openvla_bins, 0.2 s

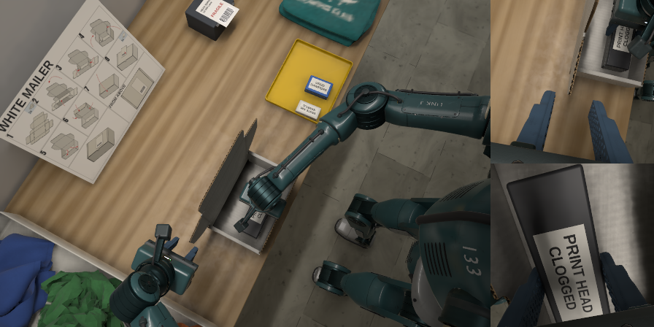R 45 119 984, 1 25 97, -89 -43 12, 54. L -133 182 763, 20 -14 97, 89 43 -12, 36. Base. Camera 1824, -1 -25 -97

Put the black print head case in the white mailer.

128 128 129 128 128 128 103 128 128 128 128 128 128 83 128 128 128
